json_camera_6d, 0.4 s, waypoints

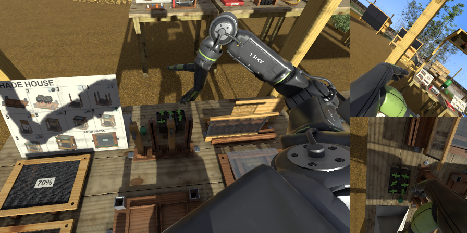R 10 -116 562, -83 15 54, 42 80 42, 96, tips 15 -12 123, 21 106 124, 4 106 125, -13 107 122, -28 104 102. L -503 -79 174, 62 -51 60, 76 60 -27, 96, tips 15 12 123, 21 -106 124, 4 -106 125, -13 -107 122, -28 -104 102. Base. Head -31 51. Camera 606, 0 -63 -77
{"right": {"position": [0.010, -0.116, 0.562], "rotation": [0.366, -0.575, 0.731, 0.422, 0.803, 0.420], "gripper": 0.096, "thumb": [0.015, -0.012, 0.123], "index": [0.021, 0.106, 0.124], "middle": [0.004, 0.106, 0.125], "ring": [-0.013, 0.107, 0.122], "little": [-0.028, 0.104, 0.102]}, "left": {"position": [-0.503, -0.079, 0.174], "rotation": [0.221, -0.620, -0.753, 0.757, 0.596, -0.269], "gripper": 0.096, "thumb": [0.015, 0.012, 0.123], "index": [0.021, -0.106, 0.124], "middle": [0.004, -0.106, 0.125], "ring": [-0.013, -0.107, 0.122], "little": [-0.028, -0.104, 0.102]}, "base": [0.000, 0.000, 0.000], "head": [-0.533, 0.883]}

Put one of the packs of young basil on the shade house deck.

{"right": {"position": [0.004, -0.083, 0.596], "rotation": [0.579, -0.221, 0.785, 0.337, 0.941, 0.017], "gripper": 0.096, "thumb": [0.015, -0.012, 0.123], "index": [0.021, 0.106, 0.124], "middle": [0.004, 0.106, 0.125], "ring": [-0.013, 0.107, 0.122], "little": [-0.028, 0.104, 0.102]}, "left": {"position": [-0.503, -0.080, 0.174], "rotation": [0.221, -0.619, -0.753, 0.757, 0.596, -0.268], "gripper": 0.096, "thumb": [0.015, 0.012, 0.123], "index": [0.021, -0.106, 0.124], "middle": [0.004, -0.106, 0.125], "ring": [-0.013, -0.107, 0.122], "little": [-0.028, -0.104, 0.102]}, "base": [0.000, 0.000, 0.000], "head": [-0.531, 0.882]}
